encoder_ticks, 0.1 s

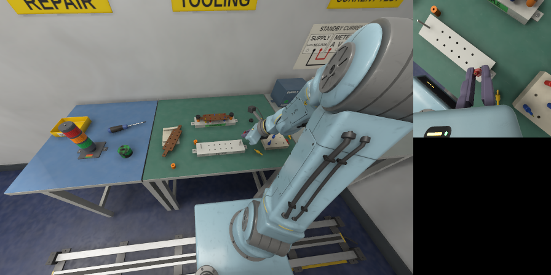R joints 23 9 -3 138 55 49 36, 422 -46 109, 44 47 -76, 73 -68 1, 11. Torso joints 352. Base. Camera 17 177 585, 64 -6 -77, -10 -100 0
2312,2153,2010,3622,2677,2610,2463,11,352,0,0,2048

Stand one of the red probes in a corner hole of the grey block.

2261,2169,2056,3598,2614,2643,2447,2,352,0,0,2048
